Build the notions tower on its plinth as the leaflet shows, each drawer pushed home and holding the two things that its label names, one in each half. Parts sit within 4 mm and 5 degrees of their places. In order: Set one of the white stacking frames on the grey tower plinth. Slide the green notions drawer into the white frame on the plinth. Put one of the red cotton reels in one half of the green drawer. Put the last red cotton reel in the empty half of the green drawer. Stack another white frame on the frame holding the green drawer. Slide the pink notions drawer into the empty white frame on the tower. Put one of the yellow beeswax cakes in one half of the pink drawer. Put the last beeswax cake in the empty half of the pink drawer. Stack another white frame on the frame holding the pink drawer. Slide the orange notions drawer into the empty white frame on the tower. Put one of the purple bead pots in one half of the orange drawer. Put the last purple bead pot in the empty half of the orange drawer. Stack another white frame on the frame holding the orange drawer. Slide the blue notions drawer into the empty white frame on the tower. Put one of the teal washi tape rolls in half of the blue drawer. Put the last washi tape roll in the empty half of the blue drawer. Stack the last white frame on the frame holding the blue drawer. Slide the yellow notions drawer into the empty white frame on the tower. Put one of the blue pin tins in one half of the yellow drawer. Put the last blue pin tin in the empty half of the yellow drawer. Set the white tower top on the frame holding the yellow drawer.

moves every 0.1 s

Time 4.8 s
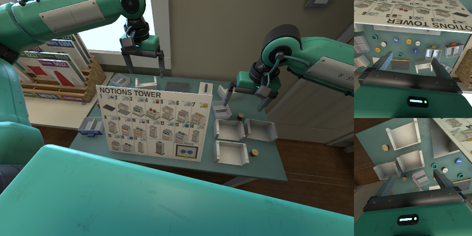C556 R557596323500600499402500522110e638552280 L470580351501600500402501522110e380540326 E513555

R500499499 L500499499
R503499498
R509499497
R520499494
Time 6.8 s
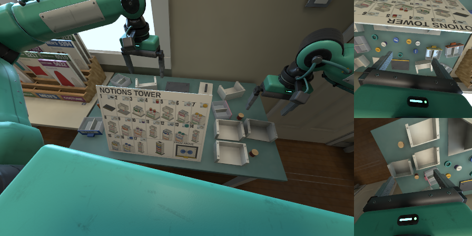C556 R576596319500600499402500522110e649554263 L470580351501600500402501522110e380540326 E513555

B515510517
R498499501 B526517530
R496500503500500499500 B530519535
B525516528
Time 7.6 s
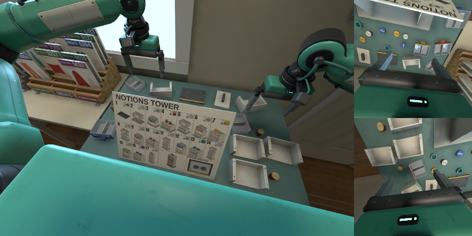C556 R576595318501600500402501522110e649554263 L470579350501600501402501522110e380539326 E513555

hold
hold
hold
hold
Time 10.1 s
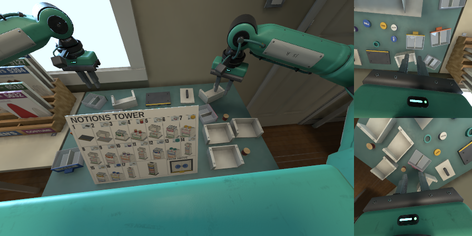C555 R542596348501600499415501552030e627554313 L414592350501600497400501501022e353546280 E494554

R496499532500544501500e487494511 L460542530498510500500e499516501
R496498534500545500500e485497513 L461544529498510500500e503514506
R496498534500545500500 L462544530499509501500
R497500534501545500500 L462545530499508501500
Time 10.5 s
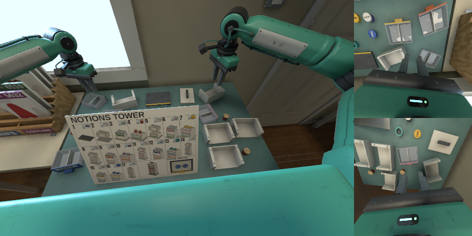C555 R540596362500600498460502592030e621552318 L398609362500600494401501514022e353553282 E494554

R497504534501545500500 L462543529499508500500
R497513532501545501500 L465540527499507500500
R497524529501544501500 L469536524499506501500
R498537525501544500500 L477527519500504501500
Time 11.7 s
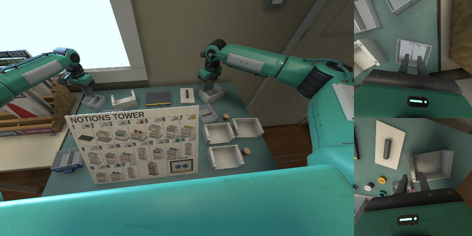C555 R537628386499600500586501552030e609566325 L377632378499600492404501527022e361564291 E494554

R500499499
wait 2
R501499499
hold
R501499499
L501498498
R501499499
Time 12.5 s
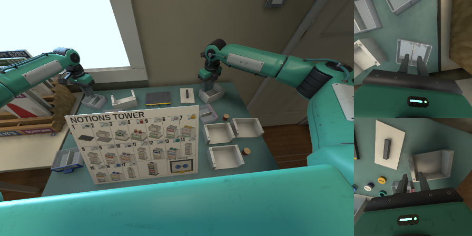C555 R537628386499600500586501551030e609566325 L378632378499600492404501527022e361564291 E494554

L500498499
hold
hold
R500505499
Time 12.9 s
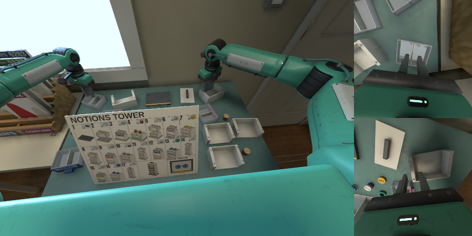C555 R537629386499600500586501551030e609566325 L377632378499600492404501527022e361564291 E494554

R500511499500500499500
R499519498
R499524498
R500524499
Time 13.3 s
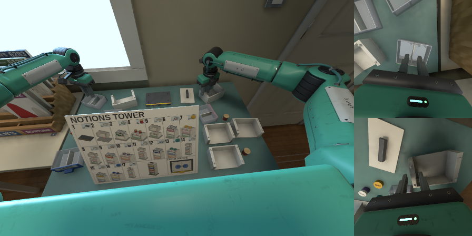C555 R537638386500600500586500551030e608569326 L378632378499600492404501527022e361564291 E494554

R500520499500500500500
R500513498
R501506499
hold
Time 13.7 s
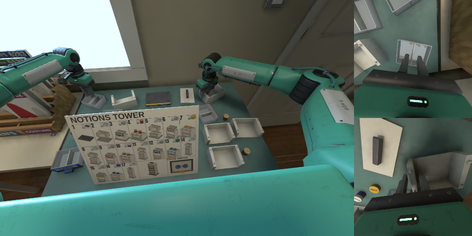C555 R537643386500600499586500551030e607572326 L378632378499600492404501527022e361564291 E494554

hold
R500499499500500500477
hold
hold
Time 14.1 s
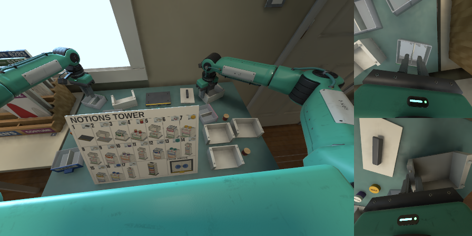C555 R537643386500600499586500551012e607572326 L377632378499600492404501527022e361564291 E494554

hold
hold
R501499499500500500495
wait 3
R500492499
R499484499500498500500
R495474497500490500500
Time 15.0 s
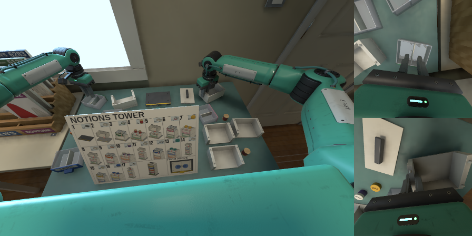C555 R537640386500600499585501552012e607571325 L377632378499600492404501527022e361564291 E494554

R489467495500480499500
R480472492501469499500
R472483490500460499500
R465492489500455499500
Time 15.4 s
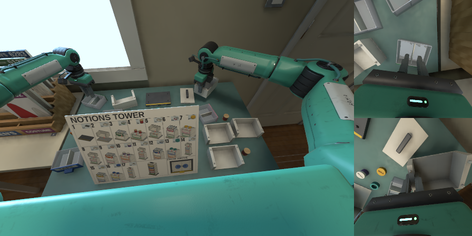C555 R528629383501600500554500584012e603566328 L377632378499600492404501527022e361564291 E494554

R461497490500454500500
R459499493500454500500
R459499497500454500500e465498513
R460498503501454500500e464495512
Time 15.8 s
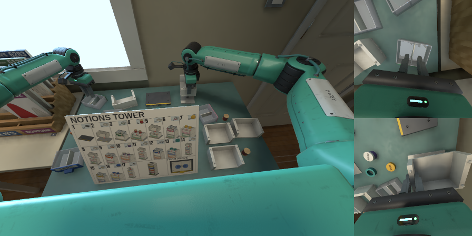C555 R510629380501600500485501599012e591565333 L378632378499600492404501527022e361564291 E494554

R461498508501454500500 Le503498503
R463499513501453500500
R465498517501453500500
R470499518501454500500
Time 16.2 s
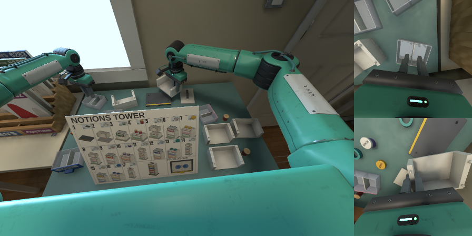C555 R493629386501600500424500565012e573565337 L378633378499600492404501527022e361563291 E494554

R474500517501455500500 L501498499
R480503514501459500500
R485506511501465500500
R491507508501473500500
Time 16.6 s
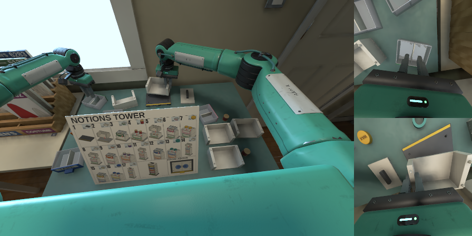C555 R484631392500600501400500508012e560565338 L378633378499600492404501527022e361563291 E494554

R495507504500481500500
R497504501500490500500
R500501500501496501500
hold
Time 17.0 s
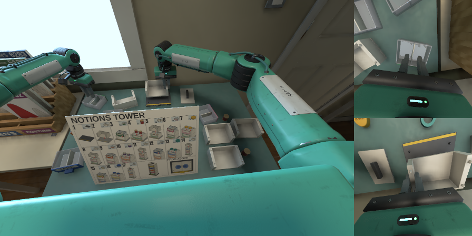C555 R482634394500600501401500489012e557567338 L378633378499600492404501527022e361563291 E494554

hold
hold
hold
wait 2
R501499497499500500500
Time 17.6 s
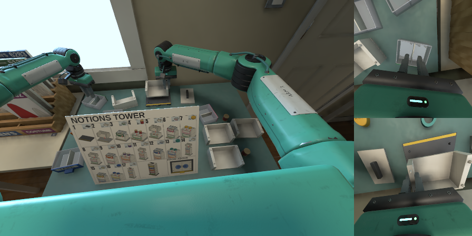C555 R482634394500600501401500489012e558567338 L378633378499600492404501527022e361563291 E494554

R501500494
R502501490
R503502488
R503503488499500500500
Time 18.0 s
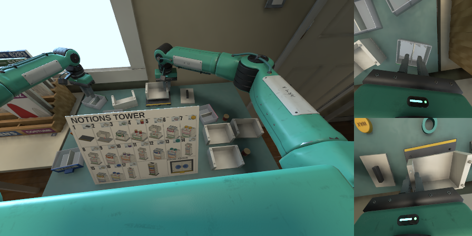C555 R482635390500600501401500489012e560567338 L378633378499600492404501527022e361563291 E494554

R502504489 L501499499
R501504492 L501504500500501500500
R501504495 L501510500501501500500
R501503497 L501516500
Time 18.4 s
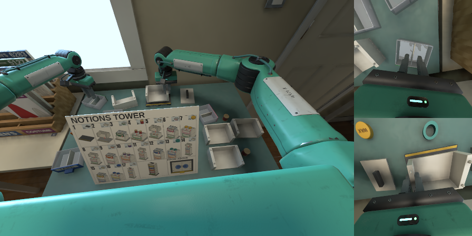C555 R482637387500600500401500489012e561568338 L378635378499600492404501528022e361564291 E494554

R501503498 L501521499
R501504499 L501521499500501500500
R501505499 L501517499
R501504499 L501510500
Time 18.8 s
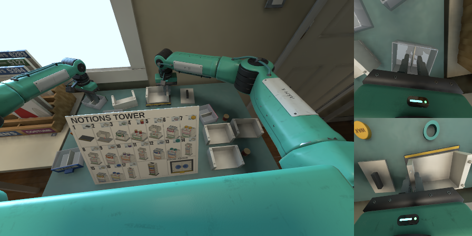C555 R482640387500600500401500489012e561570338 L378645378499600492404501529022e363569292 E494554

R502502499 L501505499
R501500499
hold
hold
hold
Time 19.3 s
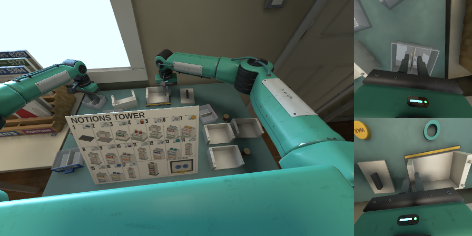C555 R482640387500600500401500489012e561570338 L378646378499600492404501529022e363570292 E494554

R501500499500500500514 L501499499501500500478
hold
hold
hold
hold
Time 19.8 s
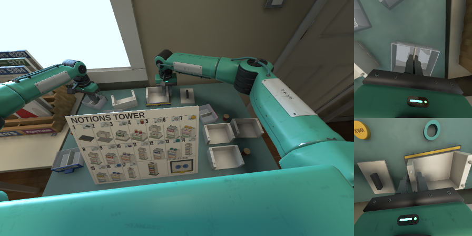C555 R482640387500600499401500489026e561570338 L378646378499600493404501529002e363570292 E494554

hold
R501492499 L501492499
R502483499 L502483499500501500500
R505469496500501500500 L506467499500505500500e500485503
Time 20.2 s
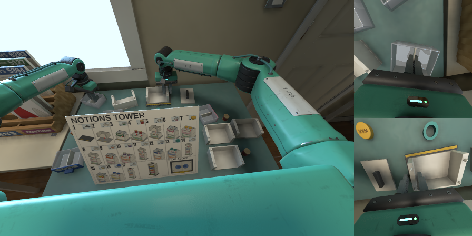C555 R483635386500600499401500489026e562568338 L378641378499600493405501530002e362568291 E494554

R510459491500503500523 L512455499500512500500e500479503
R522461481500507501500 L524454499500524500500e503481506
R535471471500513501500 L536464498499536500500e507486508
R545485463500520500500 L547478499499543500500e511493511
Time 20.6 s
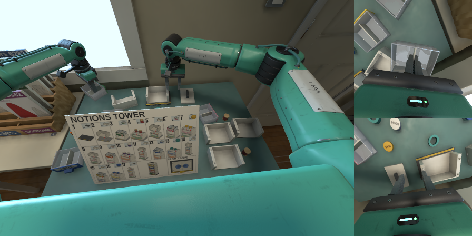C555 R494620378500600500400500504049e576561337 L390624378496600494426501567002e362560292 E494554

R550493459499525500500 L554489499500547500500e515496516
R552500456499529500500 L556497499500548500500e517498517
R552501456499532500500 L556498499500548499500e519499518
R552501455499532500500 L556498499500548499500
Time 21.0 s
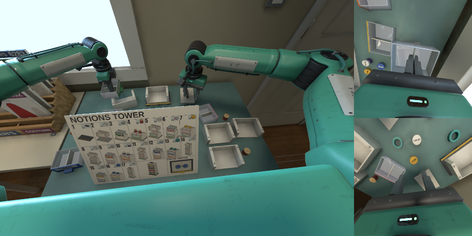C555 R517619359500600501412500547049e602559329 L415622378493600499491501600002e368558298 E494554

R552500455499532500500 L557498499500548499500
R552501456499532500500 L557499499500548500500
R552501456499531500500 L556499499500548500500e526500519
R552500456499528500500 L554499499500548499500e526497518
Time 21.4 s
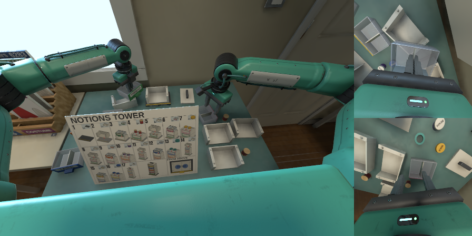C555 R539620340500600501443500582049e625560314 L439623378493600504561501579002e378559306 E494554

R550500457499524500500 L552499498500547499500
R546501460499520500500 L546499498500544500500
R541500465499516500500 L538498499500539499500
R531500472499511500500 L527499499500530499500
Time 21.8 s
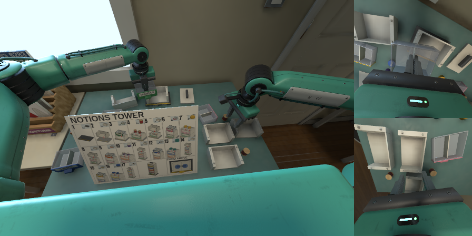C555 R559620325499600500468500595049e644560292 L458622377497600507596501528002e387558313 E494554

R521500480500507499500 L518499499500522500500
R512499489500504499500 L510500499500513500500
R505499494499502500500 L504500499500505499500
L501499499500502499500
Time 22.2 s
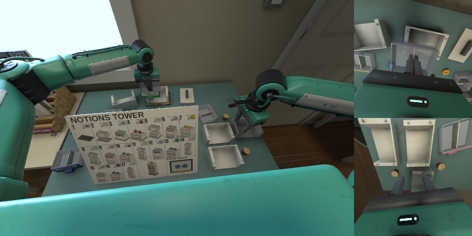C555 R564620320500600500473500596049e649560283 L463623378498600507599501511002e391559315 E494554

R500499499
L499499499
hold
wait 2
R498499499 L498499499
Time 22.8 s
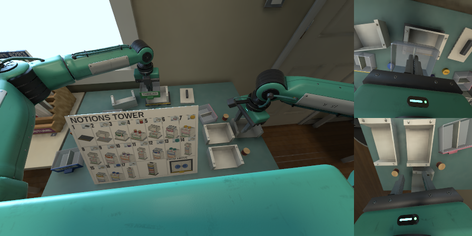C555 R564620320500600499473500596049e649560283 L463623378499600507599500511002e391559315 E494554

hold
R498499499 L498499499
hold
hold
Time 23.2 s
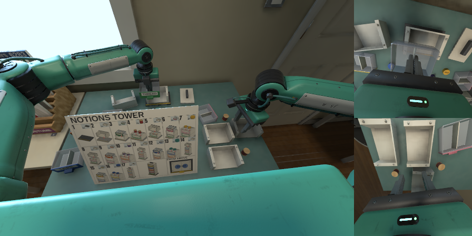C555 R563620320500600499473500596049e649560283 L462623378499600507599500511002e390559314 E494554

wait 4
L502499501
L505500504e510498505
L509502508501500499500
L511503511501500498500
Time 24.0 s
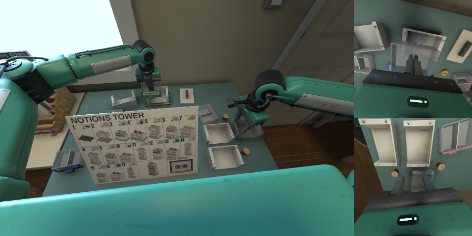C555 R563621320500600500473500596049e649560283 L465624380499600508599500511002e393559316 E494554

L511507512501500496500
L510508511501500495500
L508507507501500496500
L504506503501500497500
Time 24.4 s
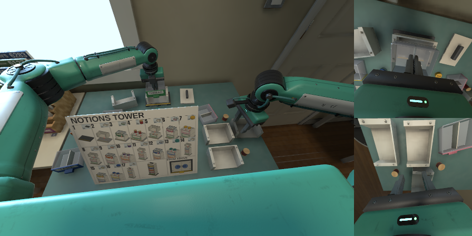C555 R563621320500600499473500596049e649560283 L469627385505600508599494511002e397563317 E494554

L501506500
L499504500
L497502499
L496500498
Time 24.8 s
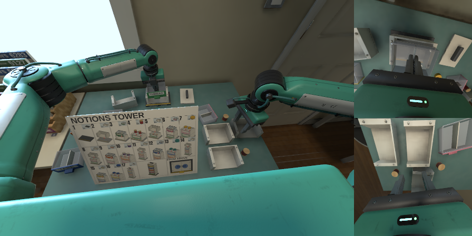C555 R563621320500600499473500596049e649560283 L470630385506599509599493511002e397565317 E494554

L497501498500500502500
L499502499500500505500
L500502499500500505500
L501502499500500503500
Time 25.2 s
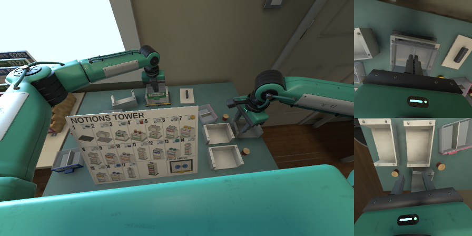C555 R563621320500600499473500596049e649560283 L469631385501600509599498511002e399564318 E494554

L500501499500500502500
L499500499
hold
hold
